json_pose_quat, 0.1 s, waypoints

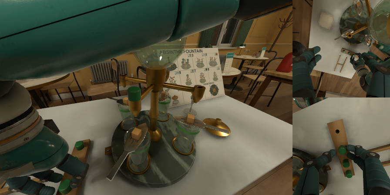R 282 174 47, 1 0 -100, -9 100 0, 26, tips 0 -22 145, 12 22 146, -12 21 147. L 479 122 323, 0 0 -100, -81 -59 0, 104, tips 0 61 146, 12 -60 147, -12 -60 147. Base. Head 1 30. Camera 198 2 300, 87 2 -50, 2 -100 0
{"right": {"position": [0.282, 0.174, 0.047], "rotation": [0.005, -0.044, 0.999, 0.001], "gripper": 0.026, "thumb": [0.000, -0.022, 0.145], "index": [0.012, 0.022, 0.146], "middle": [-0.012, 0.021, 0.147]}, "left": {"position": [0.479, 0.122, 0.323], "rotation": [0.001, 0.892, -0.452, 0.001], "gripper": 0.104, "thumb": [0.000, 0.061, 0.146], "index": [0.012, -0.060, 0.147], "middle": [-0.012, -0.060, 0.147]}, "base": [0.000, 0.000, 0.000], "head": [0.017, 0.523]}

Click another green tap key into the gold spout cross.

{"right": {"position": [0.282, 0.174, 0.037], "rotation": [0.002, -0.038, 0.999, 0.001], "gripper": 0.011, "thumb": [0.000, -0.009, 0.142], "index": [0.012, 0.011, 0.145], "middle": [-0.012, 0.009, 0.145]}, "left": {"rotation": [0.001, 0.891, -0.454, 0.002], "gripper": 0.105, "middle": [-0.012, -0.061, 0.146]}, "head": [0.020, 0.523]}
